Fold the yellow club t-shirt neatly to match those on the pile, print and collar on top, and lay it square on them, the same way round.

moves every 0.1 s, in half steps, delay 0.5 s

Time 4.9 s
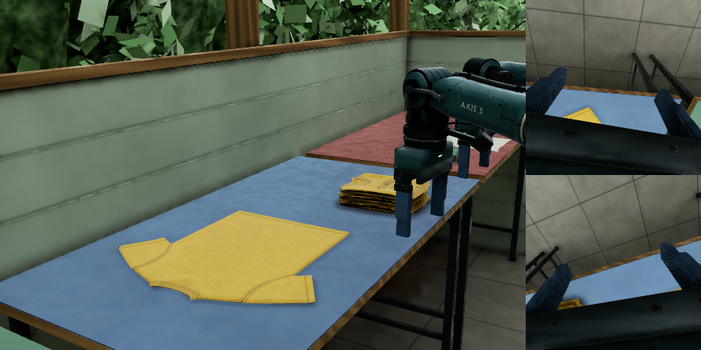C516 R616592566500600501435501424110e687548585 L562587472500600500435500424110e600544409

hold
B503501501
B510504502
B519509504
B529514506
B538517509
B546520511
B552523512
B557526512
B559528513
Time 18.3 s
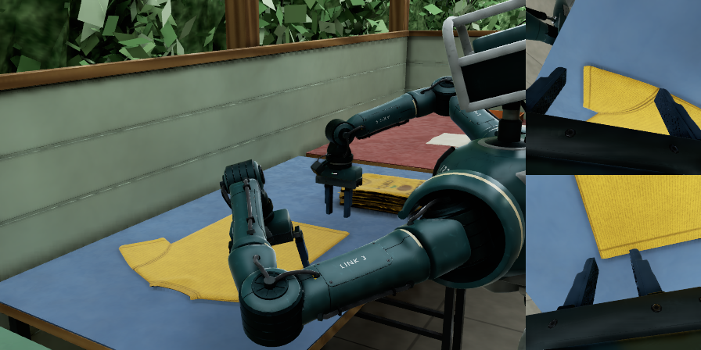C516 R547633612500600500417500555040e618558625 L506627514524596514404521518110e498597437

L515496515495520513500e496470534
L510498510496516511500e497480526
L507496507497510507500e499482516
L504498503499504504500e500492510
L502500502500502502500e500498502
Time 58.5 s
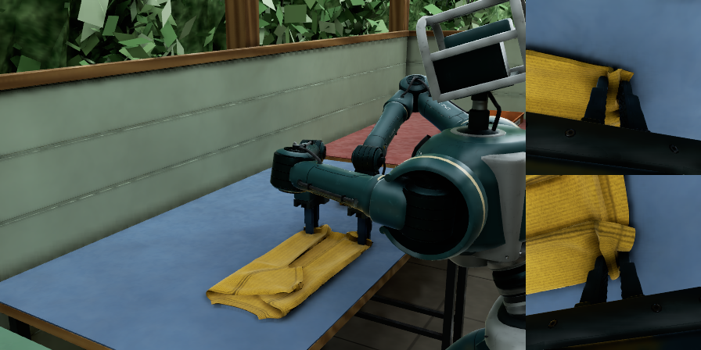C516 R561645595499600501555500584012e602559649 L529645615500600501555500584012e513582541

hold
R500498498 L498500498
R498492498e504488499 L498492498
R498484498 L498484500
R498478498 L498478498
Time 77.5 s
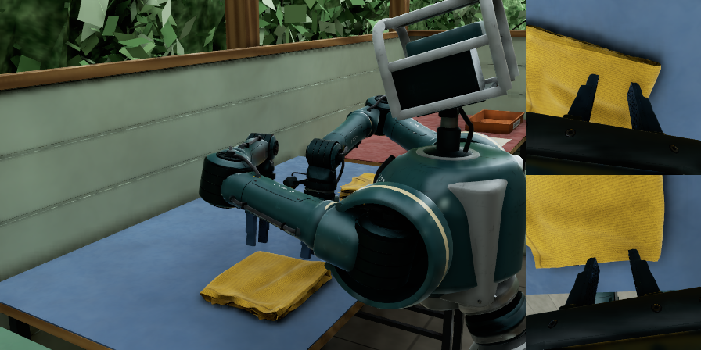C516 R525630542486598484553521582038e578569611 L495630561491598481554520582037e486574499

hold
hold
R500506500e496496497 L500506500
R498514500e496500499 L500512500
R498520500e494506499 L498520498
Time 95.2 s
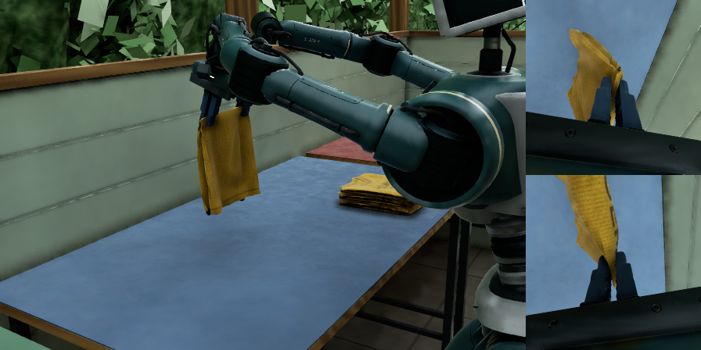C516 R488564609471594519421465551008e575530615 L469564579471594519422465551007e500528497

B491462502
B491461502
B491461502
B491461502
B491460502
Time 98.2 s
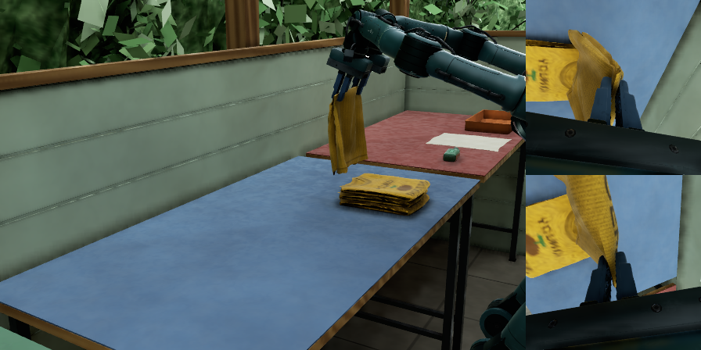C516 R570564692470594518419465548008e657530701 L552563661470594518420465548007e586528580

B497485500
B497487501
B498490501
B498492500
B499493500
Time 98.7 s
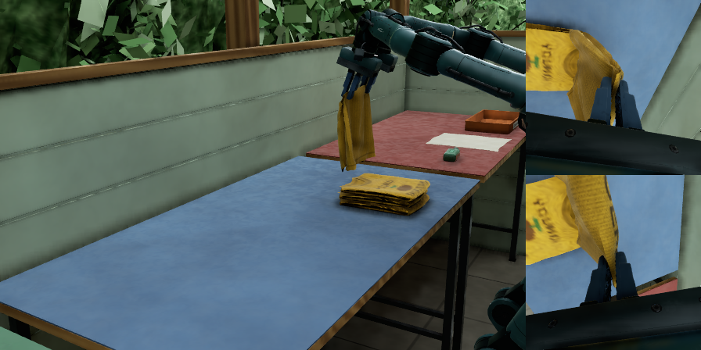C516 R578564699470594518419465547008e664530709 L559563668470594518420465548007e594528587

B499495500
hold
hold
hold
hold
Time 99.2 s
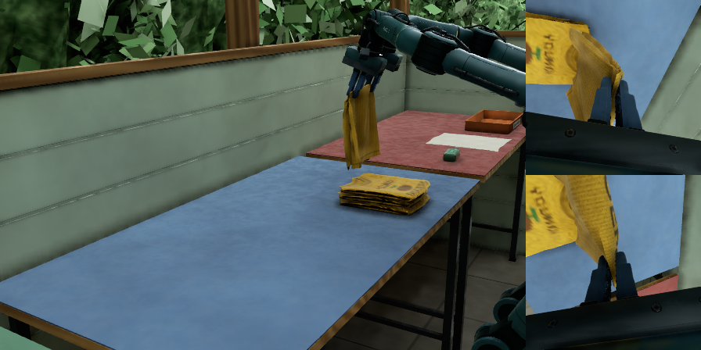C516 R581564703470594518419465547008e668530713 L563564672470594518419465548007e598528591

hold
hold
hold
hold
hold
hold
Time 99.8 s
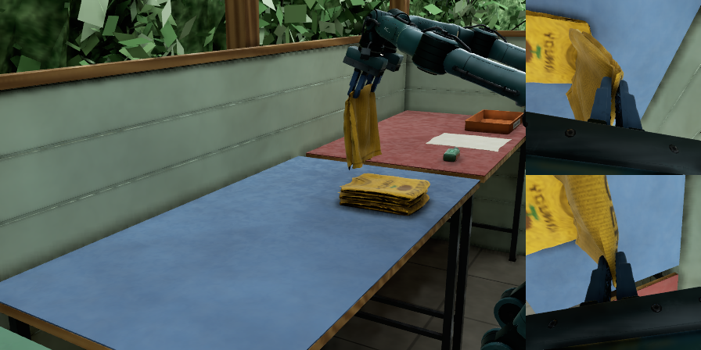C516 R582564703470594518419465547008e668530713 L563564673470594518419465548007e598528592

hold
hold
R486500508502500502500 L486502508502498502500
R473502515503500505500 L475502515503498505500
R470506517503500507500 L470506517505500507500
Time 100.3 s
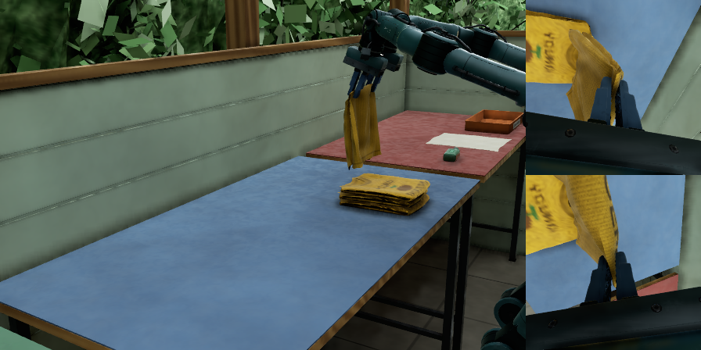C516 R582564703470594518419465547008e668530713 L563564673470594518419465548007e598528592

R473506515503500507500 L472506517505500507500
R473508515505500507500 L475506515505498507500
R475510515505500507500 L475508514505498507500
R477510514504500509500 L477512512505500507500
R480510510504500509500 L479510512504500509500
R480514510505500507500 L479512512504500509500
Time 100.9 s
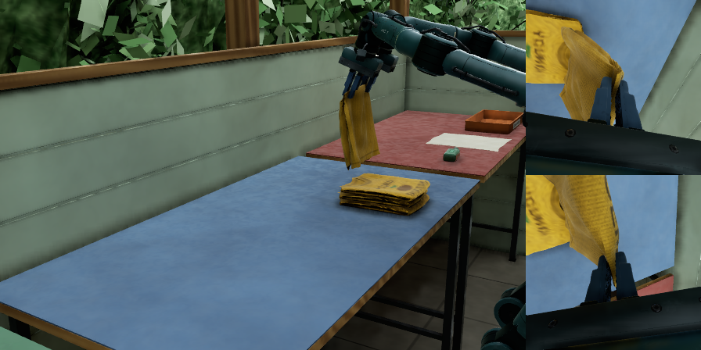C516 R577564706467592519420462547008e666532711 L558564675467592520421461547007e599530595

R480516510505500507500 L480516510505500507500
R482520511504500509500 L482522511505500507500
R484522509504500509500 L484522509505500507500
R488522508503500507500 L488522508505500507500
R491522504503498505500 L491522504505500507500
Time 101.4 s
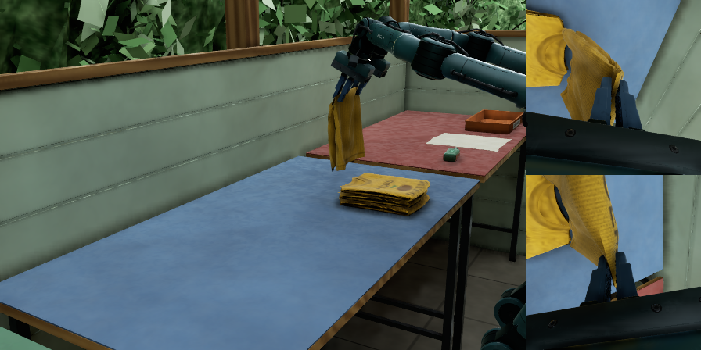C516 R570567710461589523423454545008e664534709 L552567679460589523423454545007e599532597

R498520500 L498520500
R505516497502500502500 L507516497e496498489
R511514494 L511514494502500502500
R518514493502500502500 L514512490
R518514489 L518514489
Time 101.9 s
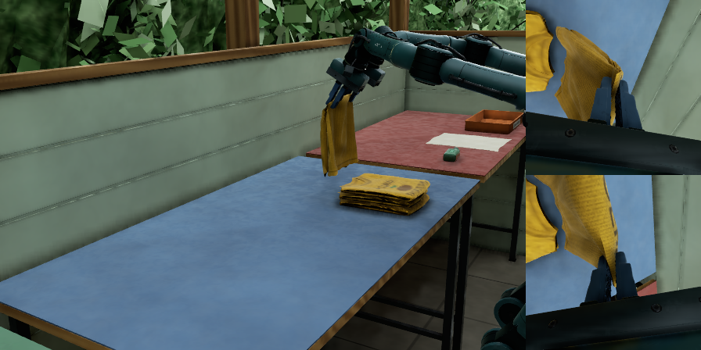C516 R566573712455585526426448543008e664537711 L548573682455585526426448543007e597536596

R518514489 L521514488
R523514486500500502500 L523514486502500502500
R527514485 L525514485
R532512482502500502500 L532514482502500502500
R534514480502500502500 L534514480
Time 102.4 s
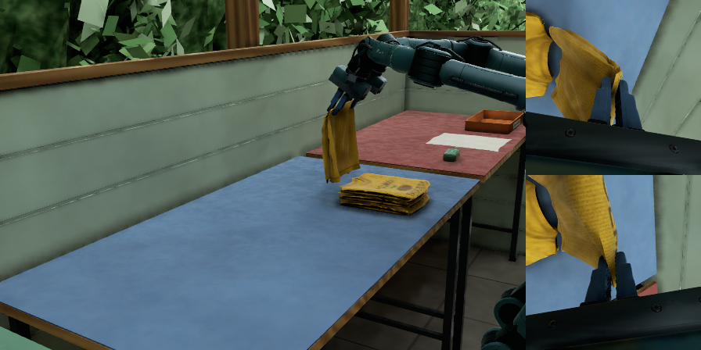C516 R568577711453584528427446542008e667539715 L550577680453584528428446543007e595536592

R536514481502500502500 L537514479502500502500
R534516480502500502500 L534516480e497492475
R532518480504500503500 L532518480502498502500
R532520482502500502500 L532520482504500503500
R530520483501500504500 L530520481503500505500
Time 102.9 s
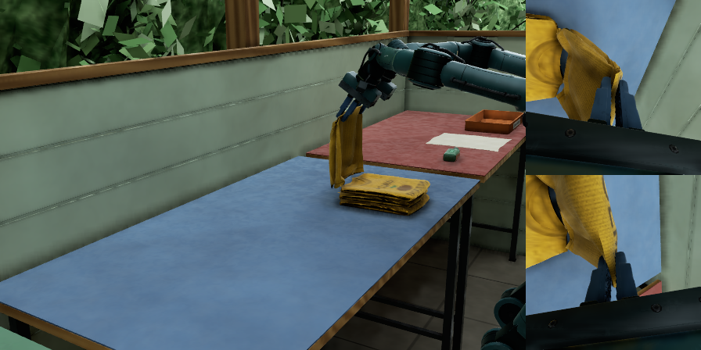C516 R576581707451583528428444542008e672539721 L557582676452583528429444542007e593536585

R530520483 L530522483
R530524481504500503500 L530522483501500504500
R530524483503500505500 L530524483
R528524483501500504500 L530526483501500504500
R528526483502500502500 L528526483503500505500
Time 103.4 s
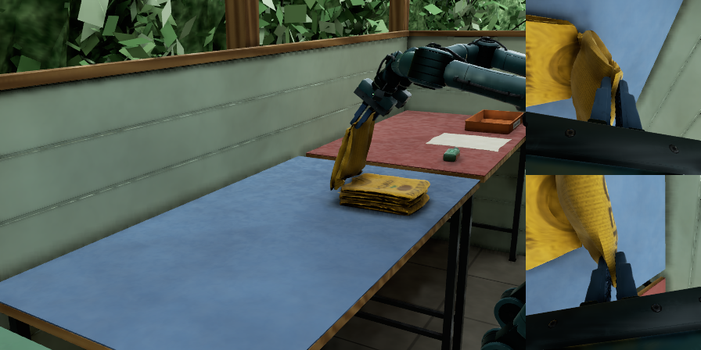C516 R585586701449581529430441541008e677540725 L566586670449581530430441541007e592536579

R530528483504500503500 L528526481503500505500
R530528483503500505500 L530528481503500505500
R530528483503500505500 L532528484503500505500e499506496
R532532484503500505500 L530530483503500505500e499504496
R530532483503500505500 L530530483
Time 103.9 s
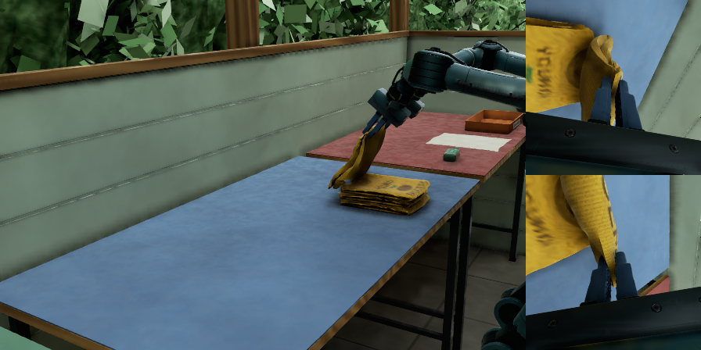C516 R593593697446578531432438540008e679542728 L575593666446578531433438540007e591538575

R530532483503502505500e500510502 L530534481501498504500
R530534483503502505500e496512499 L530534481503498507500
R528532483503500505500e498516502 L530534483503500505500
R528534483503500505500e494520499 L528536483503500505500
R530538483503500507500e494522499 L528538483503500505500
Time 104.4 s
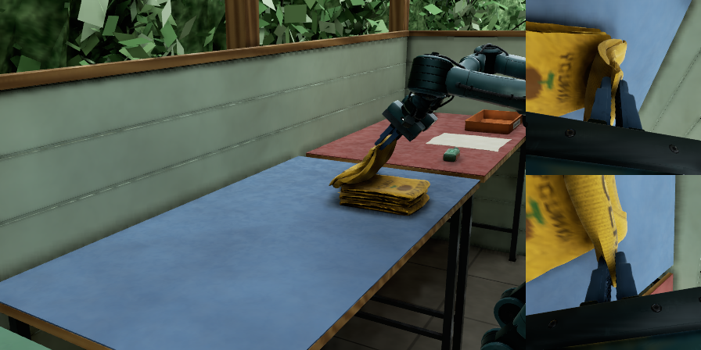C516 R601601692443575533435434538008e680546729 L583600661443575534436433538007e591540574

R528538483503500507500e493526497 L530538483503500507500
R528538483503500505500 L529538485503500507500
R525536485503500505500 L525534486503500505500
R523532486503500505500 L521530486503500505500
R518528489503500505500 L519528487503500505500
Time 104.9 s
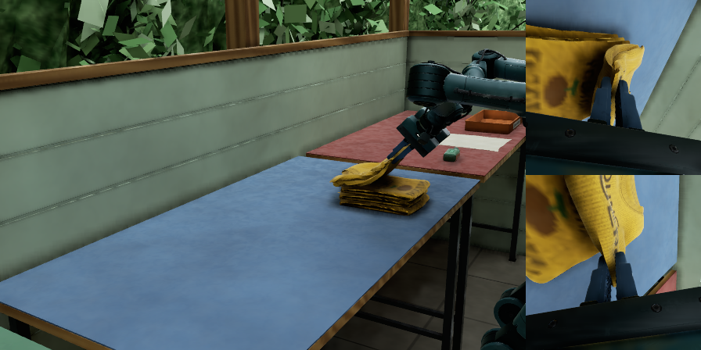C516 R609610687439571536439430536008e679550729 L591610656439571535439430536007e590546575

R516526491 L516526489
R514522490502500502500 L514522492502500502500
R514518492502500502500 L514518492501500504500
R511516494502500502500 L511516494
R509514496502500502500 L509514496502500502500
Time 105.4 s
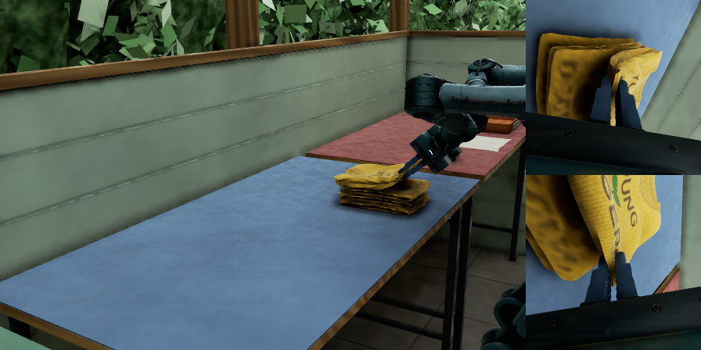C516 R616619683436567537442426534008e677558728 L597619652436567538442426534007e590553578

hold
R500502500 L502502498
hold
hold
hold
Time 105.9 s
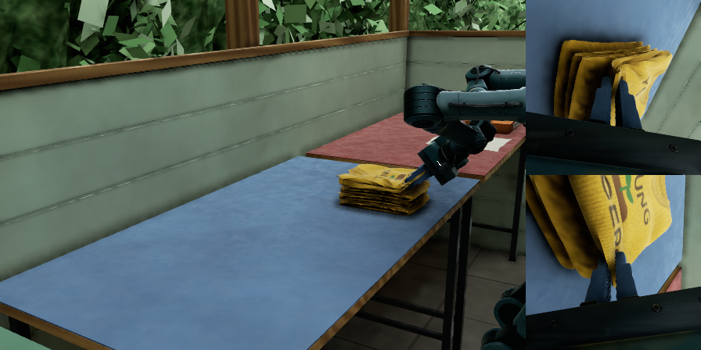C516 R619625681434565538444424533008e676562726 L601625650434565538444424533007e590558581

R505502497 L502502498
R507504495 L507504495
R509506494 L509506494
R511506494502500502500 L511506494502500502500
R514506492 L511506494
R514508492502500502500 L511506494502500502500
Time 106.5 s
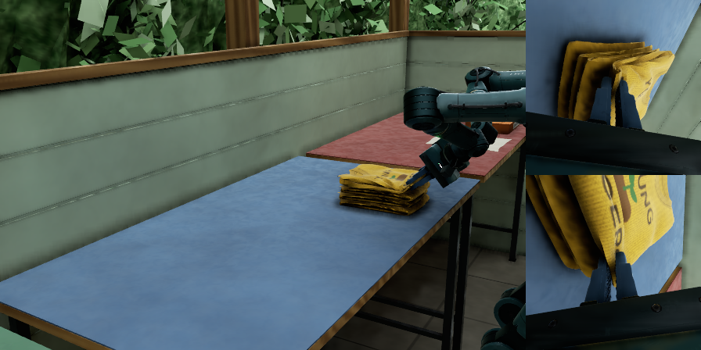C516 R620625681434564539445423533008e676563726 L602625650434564539445423533007e590558581

R509506494 L511506494
R507506495502500502500 L509506494502500502500
R507504497 L507504495e502502509
L505504497
R502502498 L502502498500500500500
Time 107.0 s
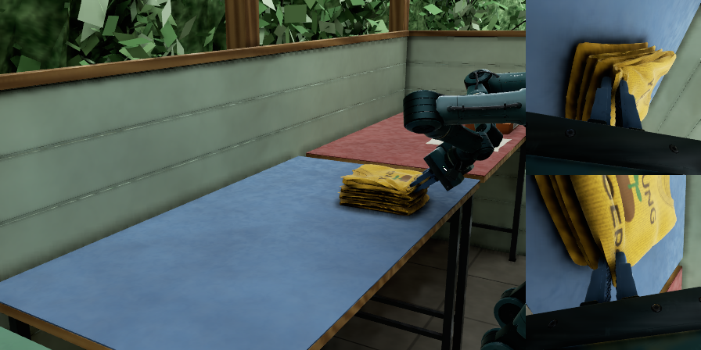C516 R623627679433563539446422532008e675565725 L604627648433563539446422532007e590561582

hold
hold
hold
hold
hold
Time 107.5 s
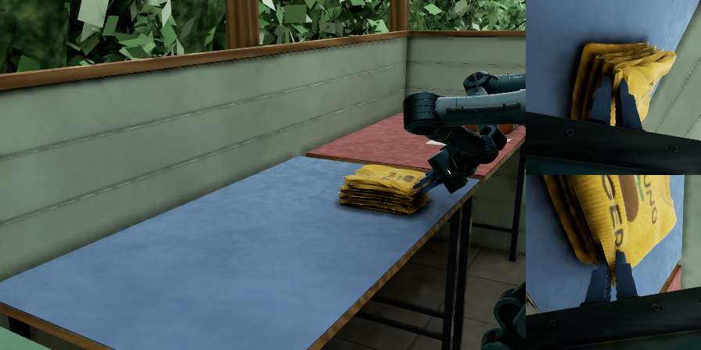C516 R624628678432562540447421531008e674566725 L606628647432561540447421531007e590562583

R500494502500500500510 L498496502500500500511
R497490504500500500520 L496492501500500500521
R498490502 L498490502
R498490500 L498490502
R500492500 L500492498
R505494497 L505494497
R511496494 L511496494
R516496491 L516496491498500498500
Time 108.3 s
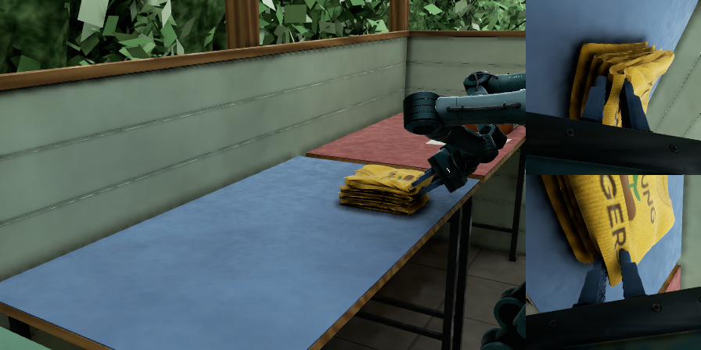C516 R624627679432562540447421531027e675565725 L606627648432561540447421531028e590561583

R521496488500500498500 L521496488
R525496485498500498500e490496490 L523496486498500498500
R525496485498500498500e485484491 L527496485498500498500
R525494485499500496500e482480486 L525494485496500497500
R525490486497500493500e488480489 L525490485497500495500
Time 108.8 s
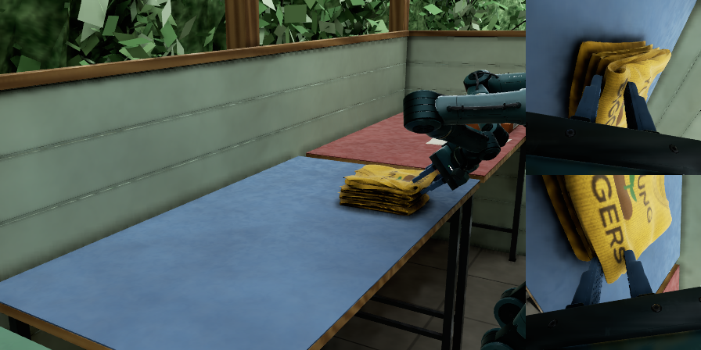C516 R626625677432562540447421531028e674565725 L608625646432562540447422532028e590560583

R525484486495500493506e491476492 L523484486497500493506
R521478488495500493500e494474497 L521478488496500491500
R514474490496500491511 L514472490494500491514
R505466495494500489500 L503466493494500491500
R498460498492500486509 L497460495494500489508
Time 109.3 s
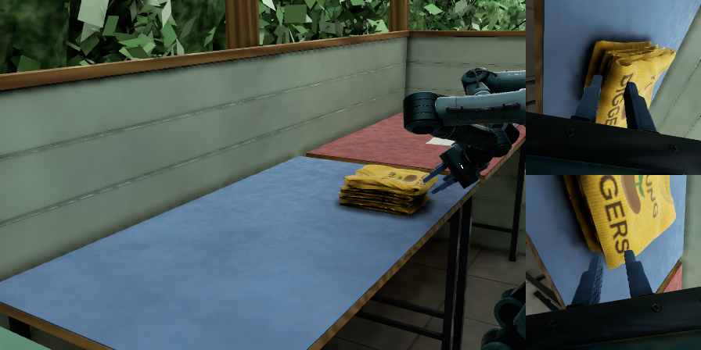C516 R633623673434565538444424533028e671562722 L614623642434565539444424533028e591561584

R494452499490500486500 L491454496492500486500e495452462
R492448500491500484509 L489448496491500484509
R489444502491500484500 L485444495489500484500
R487444502491500484508 L483444495489500484508
R487444502491500482500 L482444497491500482500
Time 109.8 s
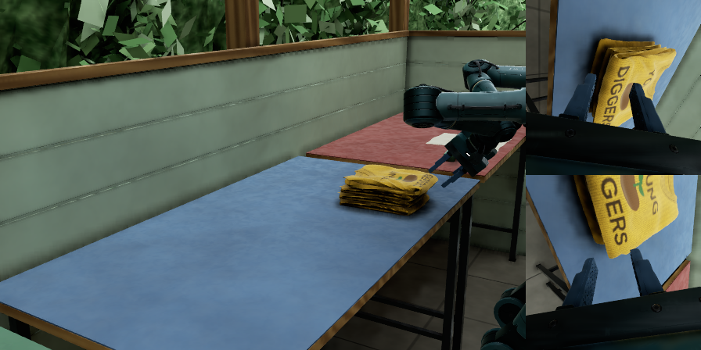C516 R636615671441573535437432537051e672554724 L617615640441573535437431537051e590555580

R485448503491500482509 L482448497491500482509
R485454503491500484500 L478454496490500486500
R483458505490500486509 L478458498490500486509
R480460506490500486500 L476460499490500486500
R476460508490500486508 L471460503490500486508
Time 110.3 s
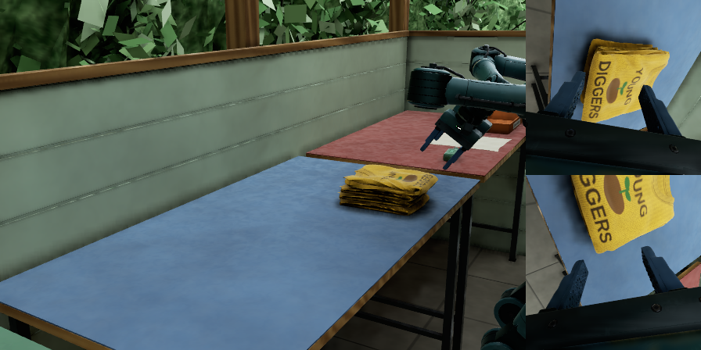C516 R633600671453584528427446542068e678544727 L613600639453584528428446543067e590543567

R474462509490500486500 L471462505492500486500
R471462511492500486509e499480494 L468464506492500486509
R471464515492500486500 L466466510492500486500
R468466516492500486509 L465466512492500486509
R466468518492500486500 L464468516492500486500
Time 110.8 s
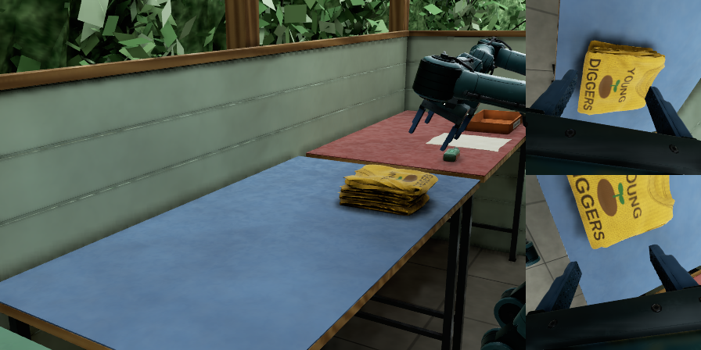C516 R628588673466592520421461547093e681539728 L607588638466592520421461547093e591538560

R468472516492500488500 L466472516492500488500
R480484510 L480484510
hold
R500500500500500500500 L500498500500500500500
R500500500
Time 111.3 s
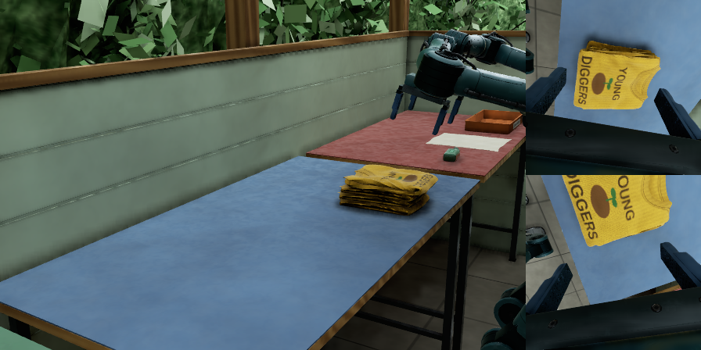C516 R619578677479597512416476549110e679535726 L598578641479597513417476549110e591536562

hold
hold
hold
hold
hold
